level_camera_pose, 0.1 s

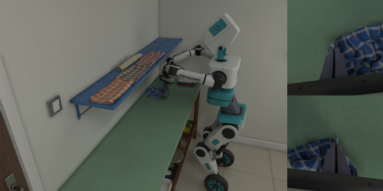R 196 939 2110, -10 99 10, 71 15 -69, 3. L 161 938 1938, -11 99 10, -78 -15 61, 3. Base. Camera 999, -2 44 90, 100 4 0
R549735778490599510571515431003 L540735734489599510422485561003 B500500500

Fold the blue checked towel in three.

R556728775484598513576520438005 L544728731483598512420479556004
